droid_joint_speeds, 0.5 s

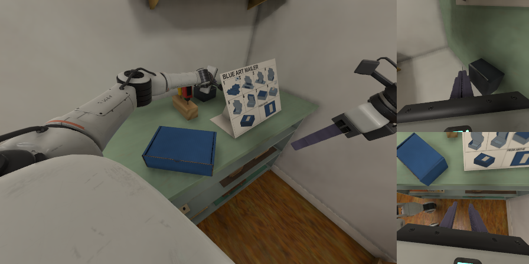R joints 89 24 -71 80 -83 85 -7, 535 -17 170, 7 42 -91, 91 -40 -12, 36. L joints 88 39 -100 46 -139 29 -37, 821 486 138, 86 30 -42, -45 4 -89, 0. Torso joints 305. Base. Head 39 42. Camera 135 52 460, 57 47 -68, 63 -78 0

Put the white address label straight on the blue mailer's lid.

[0.00, 0.00, 0.00, 0.00, 0.00, 0.00, 0.00, 0.72, 0.02, -0.01, -0.02, -0.01, 0.06, 0.00, -0.12, 1.00, 0.000, 0.000, 0.000, 0.000, 0.00, 0.00]
